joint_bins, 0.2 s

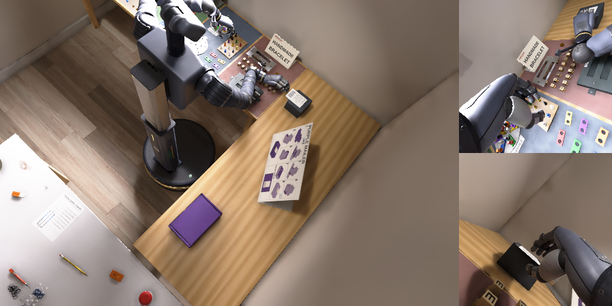R joints 33 7 -48 47 -58 -102 104, 588 -327 82, 18 -82 -55, 25 -50 83, 27, tips 15 26 124, 21 68 126, 4 68 126, -13 68 121, -27 71 109. L joints 59 48 -71 111 59 -57 28, 518 116 203, -6 -9 -99, -81 58 0, 25, tips 15 -27 124, 21 -67 125, 4 -67 125, -12 -67 122, -27 -70 109. Torso joints 761. Base. Camera -498 -670 1683, 32 17 -93, 68 -72 10

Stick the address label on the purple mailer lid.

130 132 132 121 130 134 132 69 128 129 128 128 127 128 128 127 128 128 126 128 128 126 128 128 128 128 127 129 129 127 66 128 128 128 128 128 128 128 128 128 128 128 128 128 128 128 128 128 128 128
